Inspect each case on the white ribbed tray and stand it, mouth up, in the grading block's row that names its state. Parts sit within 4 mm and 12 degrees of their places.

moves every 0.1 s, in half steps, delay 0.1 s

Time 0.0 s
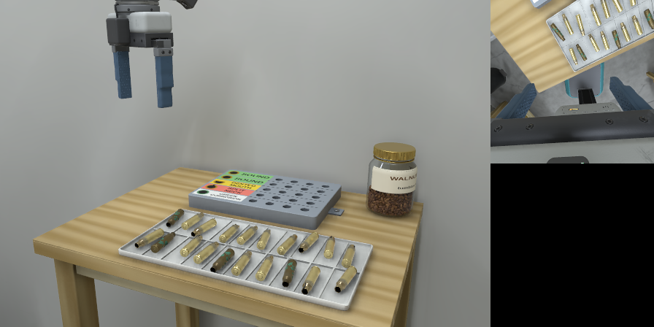C517 R457534428500600499567499425110e405452354

hold
B501500495
B503500481
B506500460
R503500499 B508500439
B509499423
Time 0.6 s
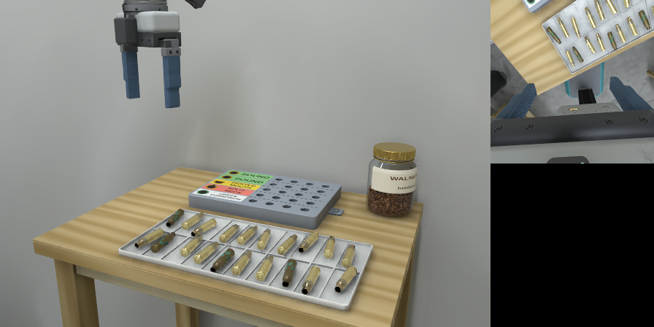C517 R462534426500600499563499423110e407452355

R503500499 B509499416
R501500498 B508498417
B507498429
B504497446
R498500501
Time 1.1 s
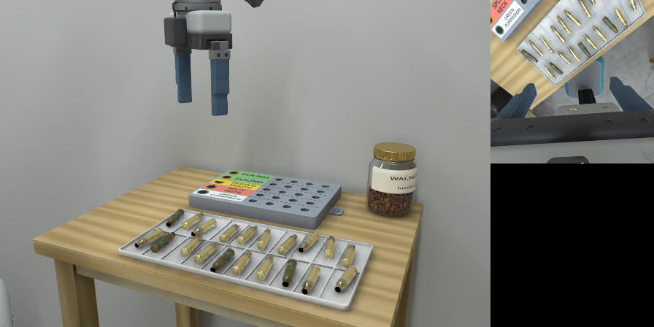C517 R481534413500600499547500412110e413452354

R498500501
hold
R500500502
hold
hold
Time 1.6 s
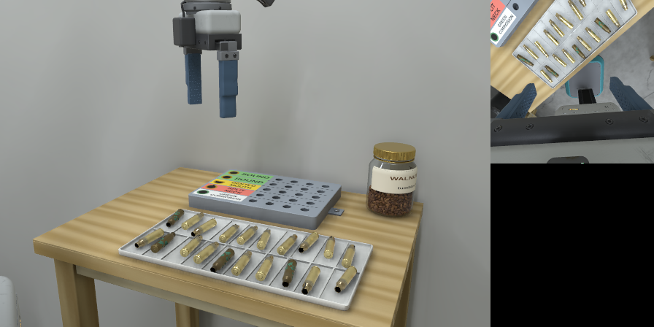C517 R483534411500600499544500410110e414452353

hold
hold
hold
hold
R496496491503484497500 B500500500
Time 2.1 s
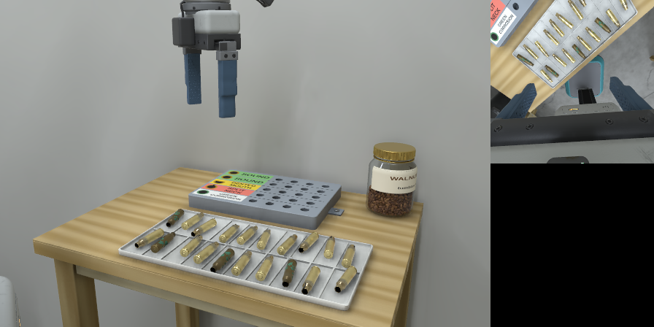C517 R483534411500600499544500410110e414452353

R492494482508468492500
R486488466511462490500
R482486457511462490500
R479484450511460490500
R476482445511460490500
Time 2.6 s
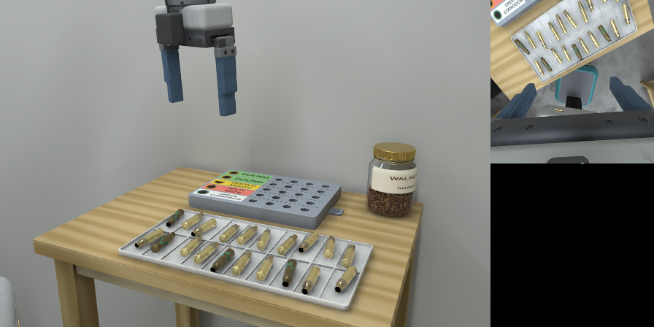C517 R480532404506600507567502426110e406451346

R478482447509462490500
R481486459509462490500
R488492472508466492500
R492494482506472493500
R496496489503484497500
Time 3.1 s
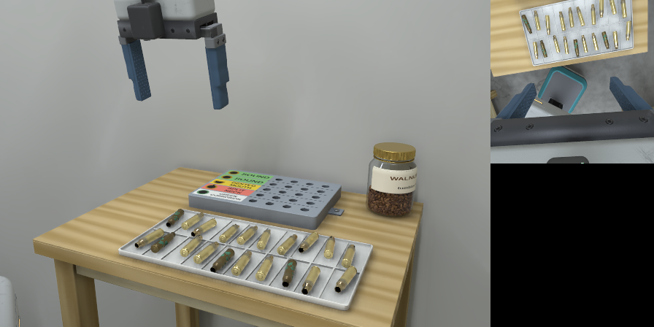C517 R475528393510598519588501452110e391453338

R499498496500494498500
hold
R500500500500500500500
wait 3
R500506500e502506500
R500518500e500518500
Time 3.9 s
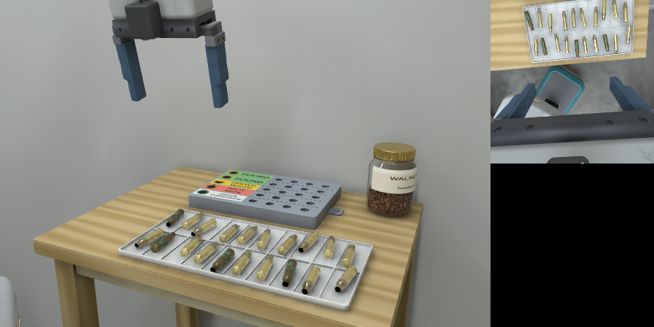C517 R475528392510597520590500456110e389453337

R500532500e500532500
R500544502e502540500
R500554500e502542500
R500550500e502542500
R502542500e500542500
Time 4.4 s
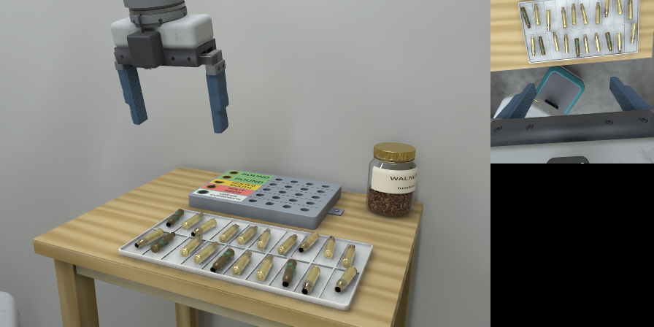C517 R475537392510598520590500456110e389461337

R500540500e500544500
R500542500e500544500
R500542500e500544500
R500542500e500544500
R500544500e500544500
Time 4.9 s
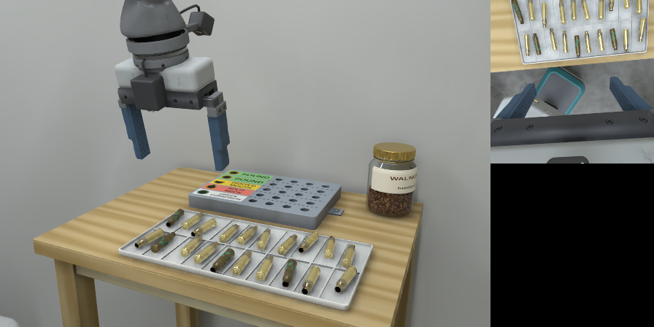C517 R475549392510597520590500456110e389472337

R500544500e500544500
R500544500e500544500
R500542500e500544500
R500542500e500544500
R500540500e500544500
